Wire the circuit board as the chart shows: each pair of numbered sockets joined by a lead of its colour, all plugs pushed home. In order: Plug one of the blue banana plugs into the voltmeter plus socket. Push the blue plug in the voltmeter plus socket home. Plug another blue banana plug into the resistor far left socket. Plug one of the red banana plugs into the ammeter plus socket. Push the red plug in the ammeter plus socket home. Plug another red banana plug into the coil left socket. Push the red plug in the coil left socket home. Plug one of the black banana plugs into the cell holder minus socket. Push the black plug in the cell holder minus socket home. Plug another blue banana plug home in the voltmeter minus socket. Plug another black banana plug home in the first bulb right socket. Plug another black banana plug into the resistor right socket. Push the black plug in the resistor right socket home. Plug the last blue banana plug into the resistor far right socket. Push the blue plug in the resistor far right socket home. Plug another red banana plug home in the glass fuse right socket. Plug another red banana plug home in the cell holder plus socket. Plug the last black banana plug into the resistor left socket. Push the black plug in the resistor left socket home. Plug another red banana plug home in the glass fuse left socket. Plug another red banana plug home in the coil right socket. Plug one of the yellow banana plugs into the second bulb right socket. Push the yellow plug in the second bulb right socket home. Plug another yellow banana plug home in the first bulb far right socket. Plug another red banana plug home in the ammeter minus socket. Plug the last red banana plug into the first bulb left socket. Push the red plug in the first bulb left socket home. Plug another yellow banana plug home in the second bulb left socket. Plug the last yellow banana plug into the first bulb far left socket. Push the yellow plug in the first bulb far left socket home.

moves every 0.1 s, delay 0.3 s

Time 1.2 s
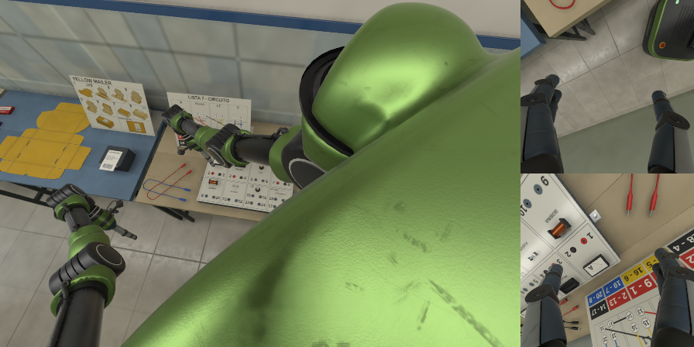C566 R429715369500600500424500565126t500425646i512574647m488574647e476629328 L356715286500600500576500435126t500575645i512426647m488426647e404628245 E451566

R501500499 L501500499
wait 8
R500501499500500501500t500501500i500499500m500499500 L500501498500501500500t500499500i500501500m500501500
R493501497502502504500t500509500i500491500m500491500 L499503493500505500500t500491500i500509500m500509500
R484501494504504508500t500512500i500488500m500488500 L496505486500512500500t500488500i500512500m500512500
R469499488508508516500t500511499i500489499m500489499 L493509473500523500500t500489500i500511500m500511500
R457495482510511523500t500510499i500490499m500490499 L490512461500534500500t500489500i500511500m500511500
R450487474511514530500t500511500i500489500m500489500 L488515451500542500500t500489500i500511500m500511500
R449477467510516533500t500512500i500488500m500488500 L486516446500546501500t500489500i500511500m500511500
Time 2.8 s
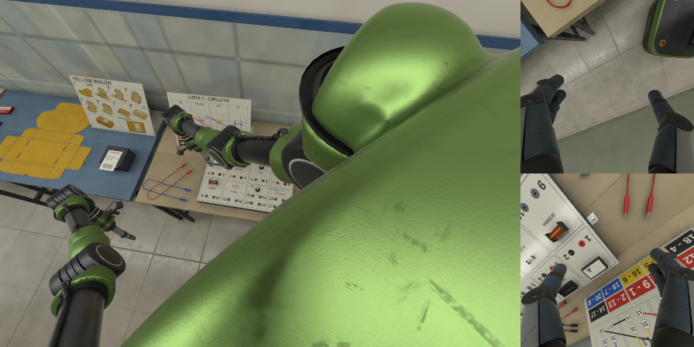C566 R426715369497600502425496566115t500433646i512565647m488565647e477630327 L356716284500600500573500431116t500567646i512434647m488434647e405629244 E451566

R455465460507517535500t500512500i500488500m500488500 L485517443500548501500t500489500i500511500m500511500
R461455455503517536500t500512500i500488500m500488500 L485518443499549501500t500489497i500511496m500511496
R470446452500516535500t500512500i500488500m500488500 L485518442499550501500t500489492i500511491m500511491
R479440450497515534500t500512500i500488500m500488500 L485518443499550501500t500488486i500513485m500513485
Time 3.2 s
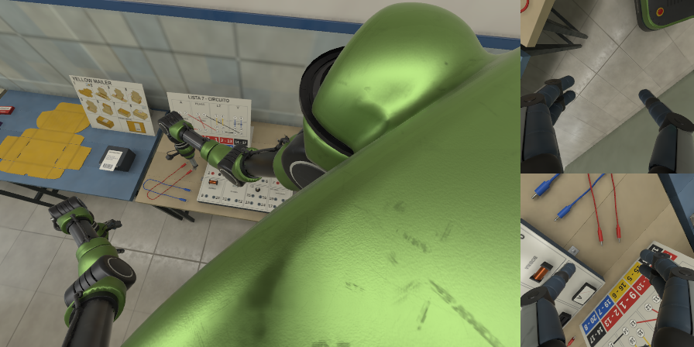C566 R413713364474596513437473573092t500445645i512554647m488554647e486641316 L353719273501600501544500410092t500555646i512446647m488446647e410637236 E451566

R488436448494513532500t500512500i500488500m500488500 L485518443499550501500t500488487i500512488m500512488
R496434448492511530500t500512500i500488500m500488500 L484518443499550501500t500489492i500511493m500511493
R504433449491509528500t500512500i500488500m500488500 L484518443499550502500t500489496i500510497m500510497
R509432450490508526500t500503500i500499500m500499500 L484518443500550502500t500491498i500512499m500512499
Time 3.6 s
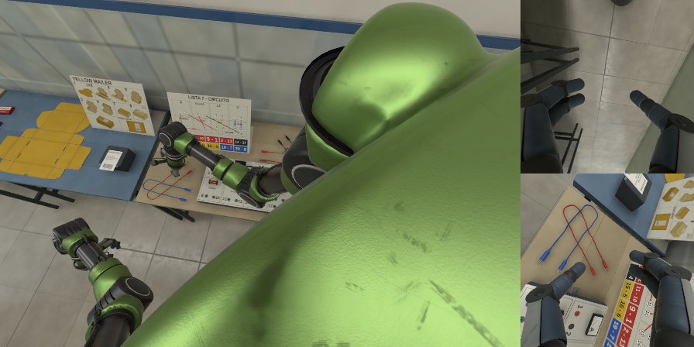C566 R399696348441577526471450582059t500462646i512537647m488537647e499650302 L347726253501600501484501401058t500539638i512464638m488464638e419646225 E451566

R514433452489506524500t500509498i500493499m500493499 L485517444500549502500t500491500i500508500m500508500
R517437455488505522500t500504500i500496500m500496500 L485517446500547502500t500494498i500504499m500504499
R516448463490503518500t500504500i500495500m500495500 L486515452500542502500t500497500i500503500m500503500
R514461473492502513500t500503499i500497499m500497499 L487513459501536502500t500496498i500503499m500503499
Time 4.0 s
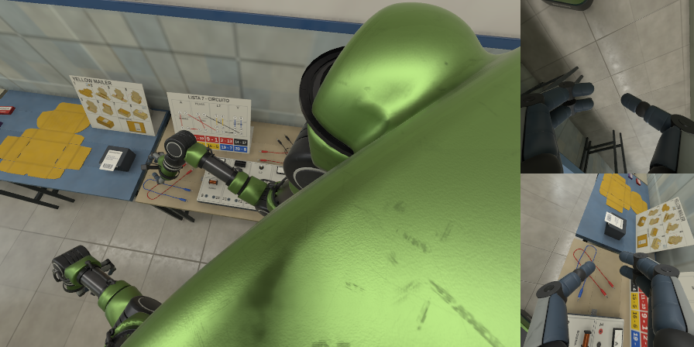C566 R398674332423558528497453588034t500474646i512525647m488525647e514655292 L341731234501600500434501425031t500525630i512477631m488477631e428651214 E451566

R509476484495501508500t500515495i500489497m500489497 L491510470501526502500t500490495i500508497m500508497
Rt500504499i500497499m500497499 L494506481500516502500t500499500i500501500m500501500
R502496497t500509497i500492498m500492498 L497503490500508502500t500494497i500506498m500506498
Rt500492503i500504502m500504502 L499501496500504501500t500503503i500498502m500498502
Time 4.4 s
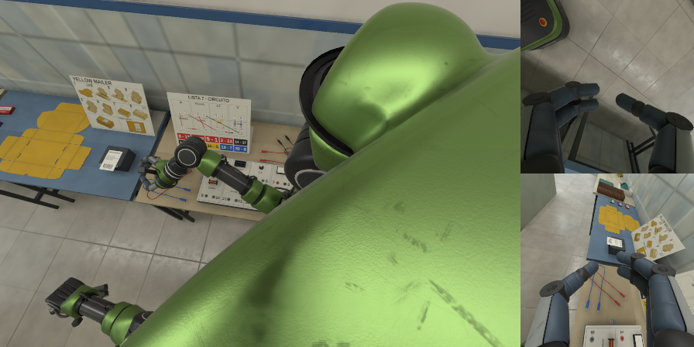C566 R402655319414544526510464593025t500479645i512521646m488521646e524656286 L337736219501600500406501465020t500519629i512483630m488483630e432653207 E451566

hold
hold
hold
hold
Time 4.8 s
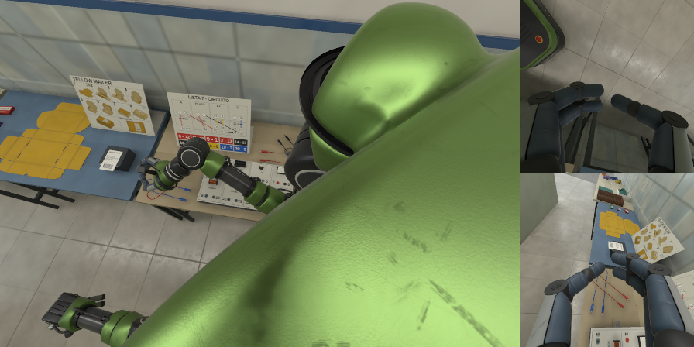C566 R403652317413541525511467594010t500487643i512514645m488514645e526656285 L335738214500600500402500479009t500513626i512487629m488487629e433654205 E451566

hold
hold
R502501499 L502501500
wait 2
R501501500
hold
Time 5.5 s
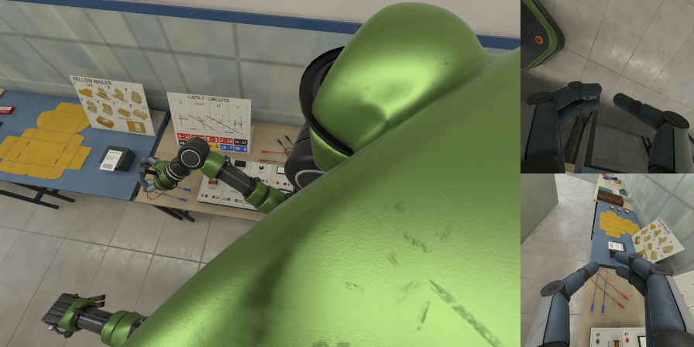C566 R403652317412541525511467594022t500480645i512519647m488519647e526656285 L335738213500600500402500480015t500517629i512485631m488485631e433654205 E451566

hold
B500500498
L501501499 B500500492
B500500482
B499499472
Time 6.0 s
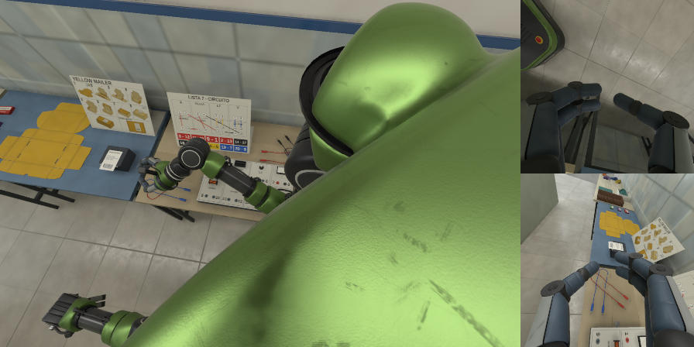C566 R403652317412541525511467594022t500480645i512519647m488519647e526656285 L335738214500600500402500480015t500517629i512485631m488485631e433654205 E451566

B499499463
B499499454
B499500446
B499499439
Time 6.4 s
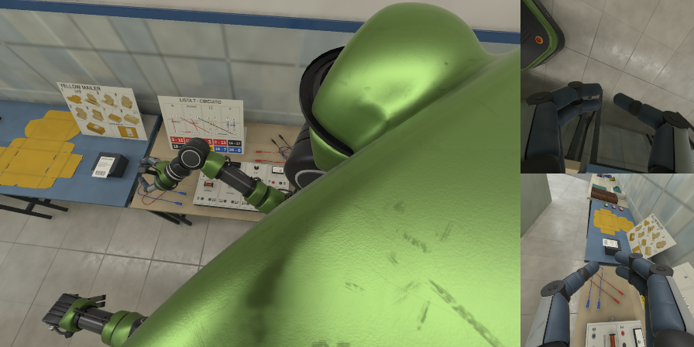C566 R404652317412541525511467594022t500480645i512519647m488519647e526656286 L336738213500600500402500480015t500517629i512485631m488485631e434654204 E451566

B499499433
B498499427
B498499423
L501500500 B498499420
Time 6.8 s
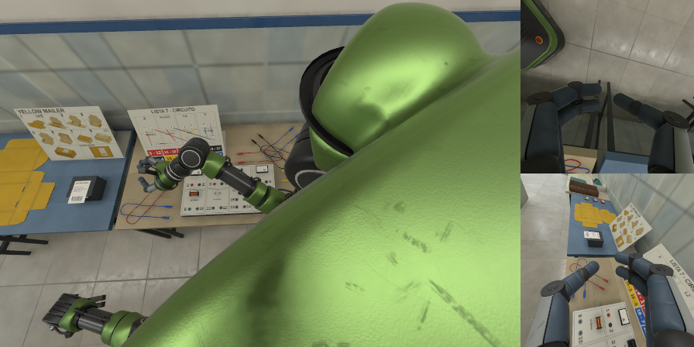C566 R403652317412541525511467594022t500480645i512519647m488519647e525656286 L335738214500600500402500480015t500517629i512485631m488485631e434654203 E451566

B498499418
B498499416
B499498417
B499498419
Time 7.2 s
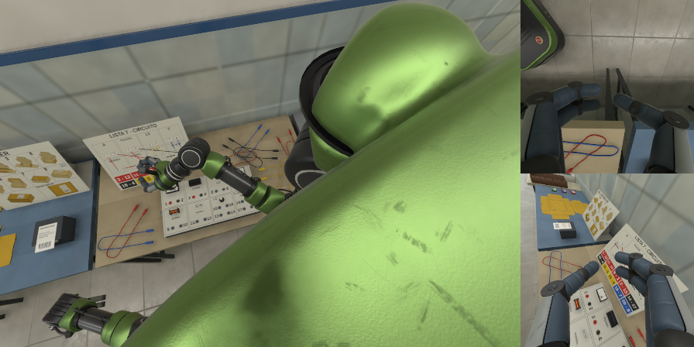C566 R403652317412541525511467594022t500480645i512519647m488519647e524656286 L335738213500600500402500480015t500517629i512485631m488485631e434654202 E451566

B498499421
B498499425
B498499430
B499499436
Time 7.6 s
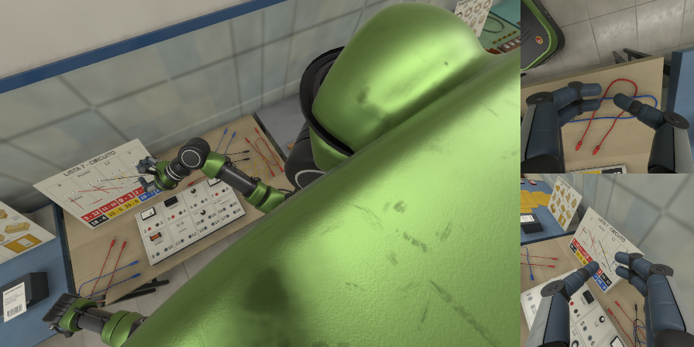C566 R403652317412541525511467594022t500480645i512519647m488519647e525656286 L335738213500600500402500480015t500517629i512485631m488485631e434654202 E451566

B499499442
B499499450
B499500459
B499500468
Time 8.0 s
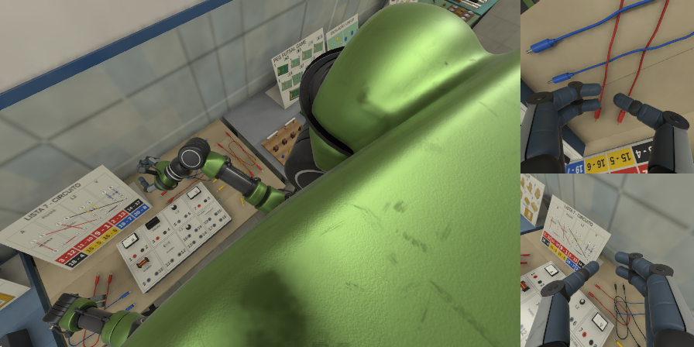C566 R403652317412541525511467594022t500480645i512519647m488519647e525656286 L335738214500600500402500480015t500517629i512485631m488485631e433654203 E451566

B499500477
B500499486
hold
hold
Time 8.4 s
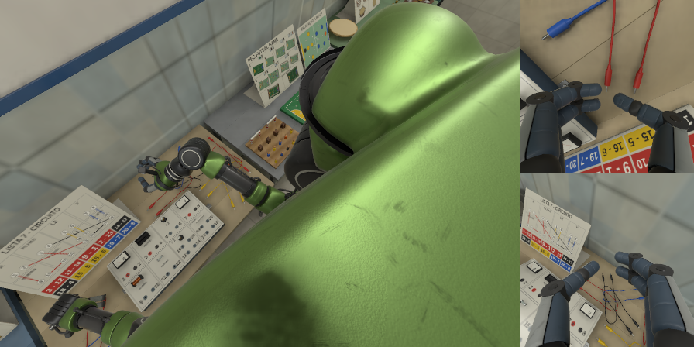C566 R403652317412541525511467594022t500480645i512519647m488519647e526656285 L335738213500600500402500480015t500517629i512485631m488485631e433654204 E451566

hold
hold
hold
hold
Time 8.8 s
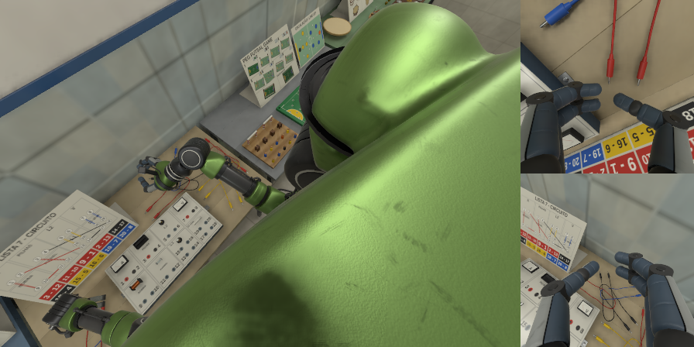C566 R403652317412541525511467594022t500480645i512519647m488519647e526656285 L335738213500600500402500480015t500517629i512485631m488485631e433654204 E451566

hold
E505500
E525498
E557495
E591493
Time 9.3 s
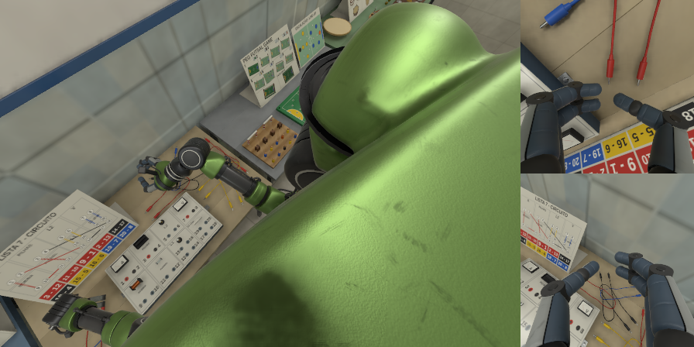C566 R403652317412541525511467594022t500480645i512519647m488519647e526656285 L335738214500600500402500480015t500517629i512485631m488485631e433654205 E451566

E618491
E630490
E626490
E606491
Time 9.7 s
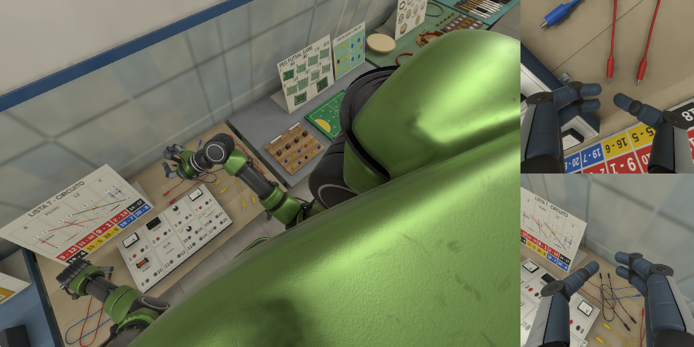C565 R427652338421541546534467588022t500480645i512519647m488519647e538657277 L335738255500600500400500505015t500517629i512485631m488485631e428654222 E465565

E573494
hold
hold
hold
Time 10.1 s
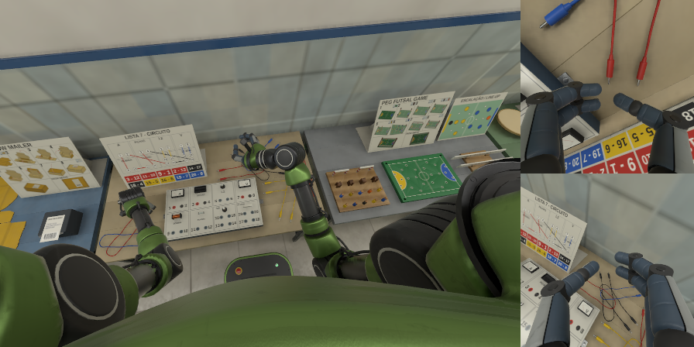C562 R487653360454541579573467560022t500480645i512519647m488519647e554657252 L366739332500600500415500553015t500517629i512485631m488485631e431655258 E495562

hold
hold
hold
hold
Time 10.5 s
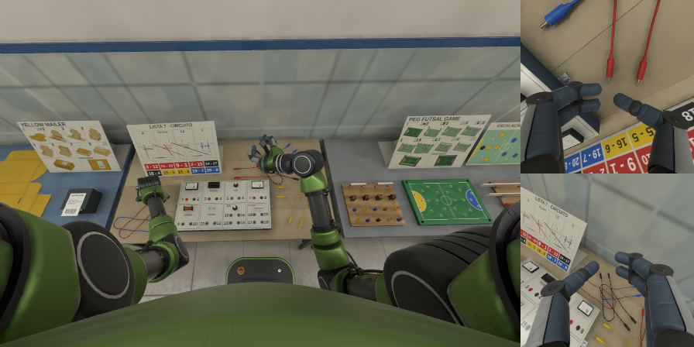C562 R498653361462541583578467553022t500480645i512519647m488519647e555657247 L375739344500600500420500561015t500517629i512485631m488485631e433655264 E500562

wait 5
L499505497
L496510495500499500500
L493518492
L490524490500498500500
L491528490
L492529491
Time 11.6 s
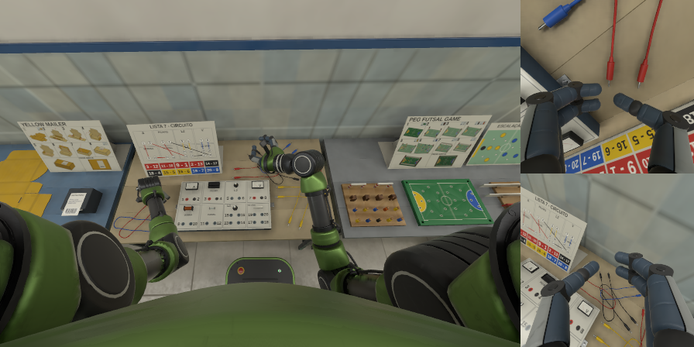C562 R498653361462541583578467553022t500480645i512519647m488519647e555657247 L375741343500600500420500560015t500517629i512485631m488485631e433655265 E500562

L495526493500499500500
L498522496t500496500i500504500m500504500
L500516498i500505500m500505500
L500511499t500495500i500505500m500505500
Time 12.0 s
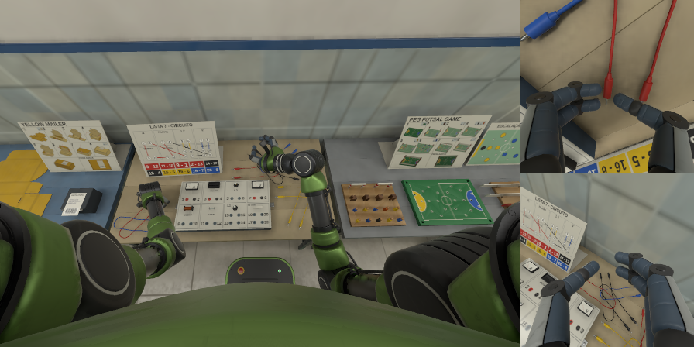C562 R498653361462541583578467553022t500480645i512519647m488519647e555657247 L372750340500600500419500559015t500517629i512485631m488485631e430654267 E500562

L502509498t500501501i500501500m500501500
L502508497t500499500i500501499m500501499
L502505497t500497498i500503498m500503498
L502499497t500495498i500504498m500504498
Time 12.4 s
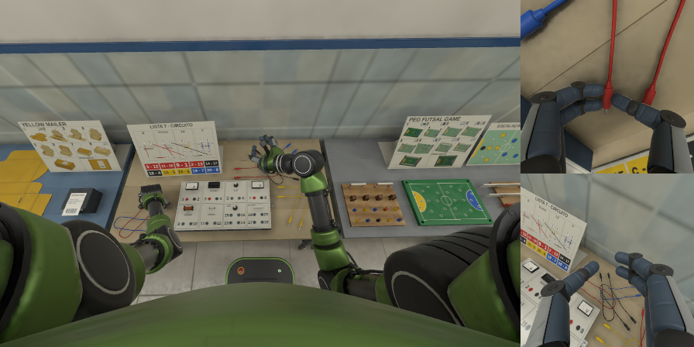C562 R498653361462541583578467553022t500480645i512519647m488519647e555657247 L371753341500600501419499559008t500513628i512488631m488488631e428653270 E500562

L502487497
L502474498
L501465499
L501465499
